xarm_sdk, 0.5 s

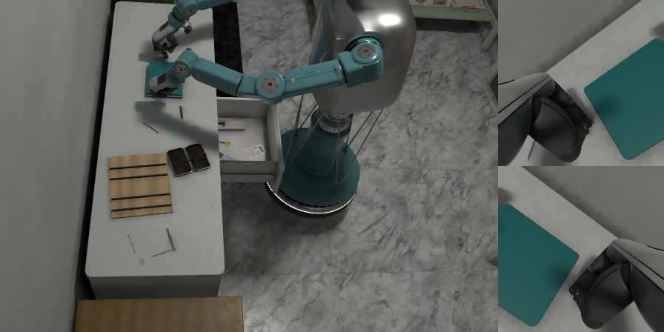R 694 -85 215, -17 16 -97, 98 0 -18, 0, tips 21 44 81, 18 45 124, 6 44 75. L 695 117 216, -17 -16 -97, -98 0 17, 0, tips 21 -44 80, 17 -48 125, 6 -44 74. Base. Camera 661 1360 1598, -14 -56 -82, -99 7 13
right.set_servo_cartesian([694.1, -84.5, 214.6, -169.7, -9.3, 88.0])
right.set_gripper_position(0)
right.move_thumb(20.9, 43.8, 80.5)
right.move_index(17.6, 45.3, 123.6)
right.move_middle(6.0, 43.8, 74.6)
left.set_servo_cartesian([695.1, 117.4, 216.4, 169.8, -9.3, -88.4])
left.set_gripper_position(0)
left.move_thumb(21.3, -43.9, 80.3)
left.move_index(17.4, -47.8, 124.6)
left.move_middle(6.0, -43.5, 74.1)
base.move(0.0, 0.0, 0.0)

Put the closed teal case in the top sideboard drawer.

right.set_servo_cartesian([693.8, -68.9, 194.2, -169.7, -9.3, 87.5])
right.move_thumb(21.1, 44.9, 80.5)
right.move_index(16.9, 47.7, 124.7)
right.move_middle(6.0, 43.8, 74.5)
left.set_servo_cartesian([696.6, 102.2, 195.2, 169.7, -9.2, -88.8])
left.move_thumb(21.2, -44.7, 80.4)
left.move_index(17.4, -47.7, 124.7)
left.move_middle(6.0, -43.4, 74.8)
base.move(0.0, 0.1, 0.0)
